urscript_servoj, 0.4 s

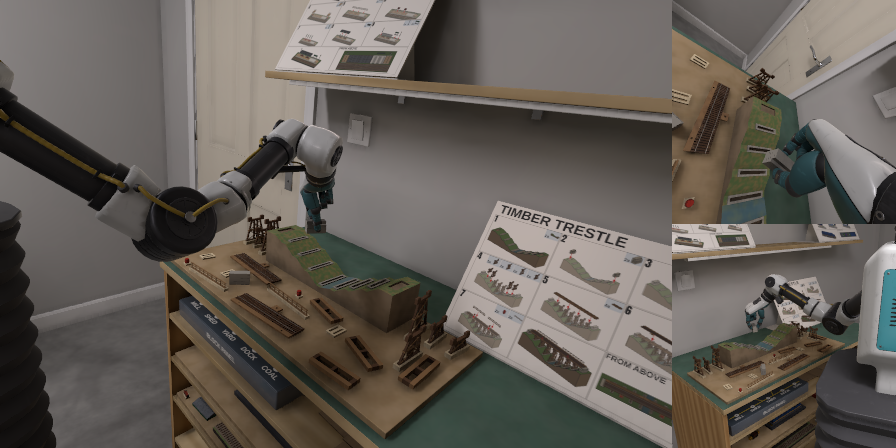R joints 34 36 81 49 -80 -44, 574 -442 159, 15 -17 -97, 80 60 2, 6, tips 15 33 124, 15 62 125, 6 45 63, -10 43 56, -22 42 51. Torso joints 410. Base. Camera -244 -770 462, 90 30 -32, 35 -93 9
servoj([0.5977, 0.6223, 1.4147, 0.8597, -1.3884, -0.7752])
rq_move(240)
set_thumb([0.015, 0.033, 0.124])
set_index([0.015, 0.062, 0.125])
set_middle([0.006, 0.045, 0.063])
set_ring([-0.010, 0.043, 0.056])
set_little([-0.022, 0.042, 0.051])
set_torso([0.410])
set_base([0.000, 0.000, 0.0000])

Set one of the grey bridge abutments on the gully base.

servoj([0.8226, 0.4287, 1.1290, 0.8384, -1.4771, -1.1427])
rq_move(255)
set_thumb([0.017, 0.052, 0.117])
set_index([0.019, 0.043, 0.118])
set_little([-0.021, 0.042, 0.051])
set_base([0.000, 0.000, -0.0006])
